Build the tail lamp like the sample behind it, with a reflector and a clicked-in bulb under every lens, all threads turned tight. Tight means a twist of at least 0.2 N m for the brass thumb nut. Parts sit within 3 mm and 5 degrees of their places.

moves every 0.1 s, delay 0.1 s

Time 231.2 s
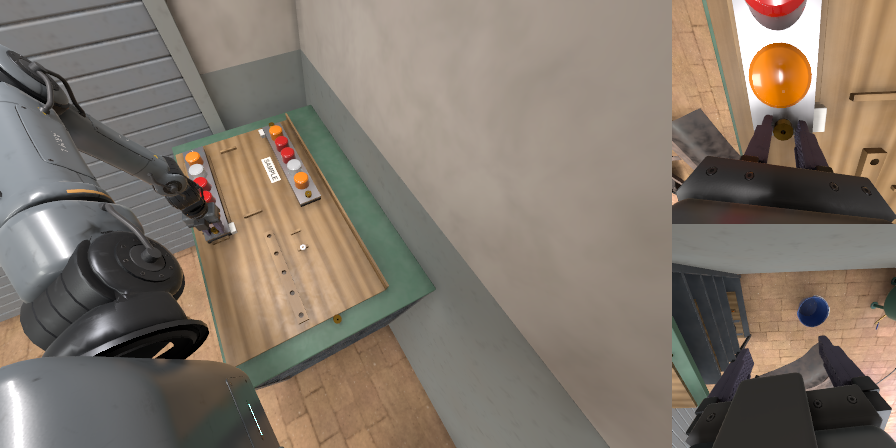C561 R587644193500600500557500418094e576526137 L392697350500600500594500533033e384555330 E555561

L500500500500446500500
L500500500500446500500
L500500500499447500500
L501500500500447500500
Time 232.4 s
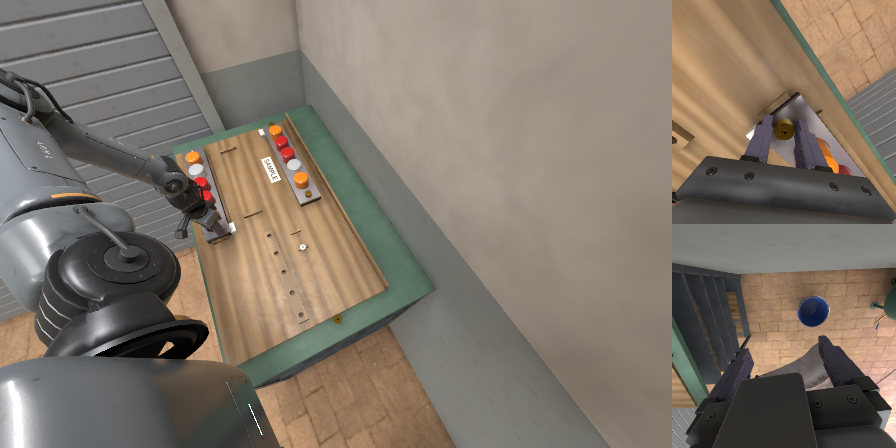C561 R587644193500600500557500418094e576526137 L392697350500600500405500532033e378557326 E555561

L500500500500446499500
L500500500500450500500
L500500500500469500500
hold
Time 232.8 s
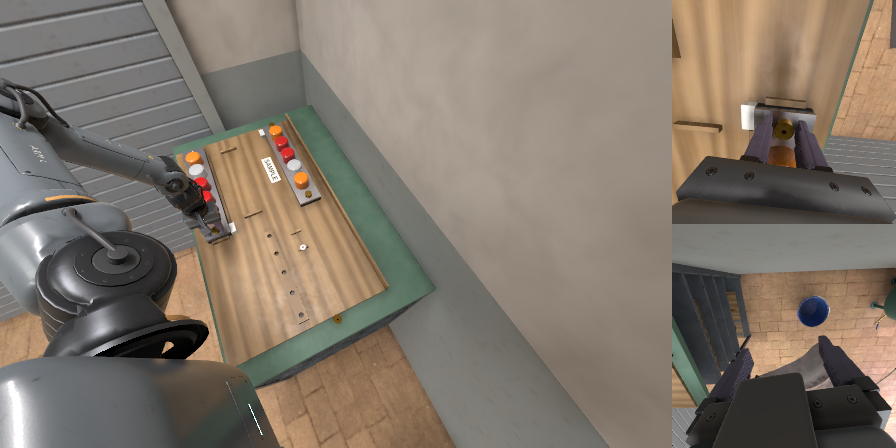C561 R587645193500600500557500418094e576526137 L392698351500600500409500457033e376559324 E555561

L500500500
L500499500500500500485
L500500500
hold
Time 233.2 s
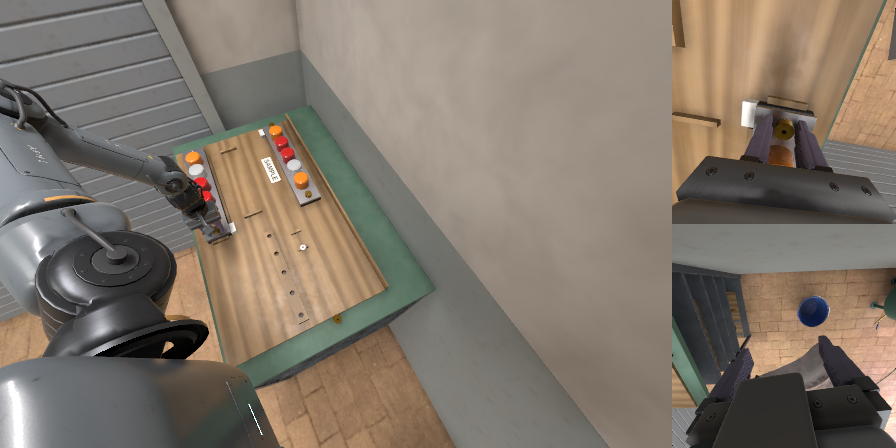C561 R587645193500600500557500418094e576526137 L392697350500600500411500454033e376559323 E555561

hold
hold
hold
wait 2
L500500500500523500500
